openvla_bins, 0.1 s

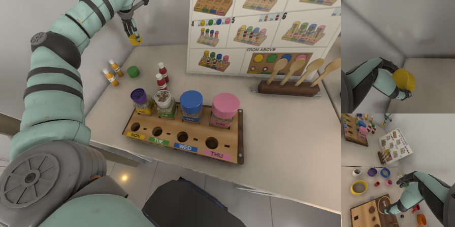R 601 26 -87, 20 51 84, -28 -79 55, 64, tips 12 1 105, 18 78 105, 4 78 105. L -176 -375 561, 20 51 83, 64 58 -51, 52, tips 13 -7 105, 18 -71 105, 3 -71 105. Base. Head 33 40. Camera 1153, -20 -51 -84

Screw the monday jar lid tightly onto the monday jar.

128 128 128 128 128 128 203 128 128 128 128 128 128 128 128 128 132 128 108 129 130 131 116 128 128 128 128 128 128 128 128 128 128 128 128 128 128
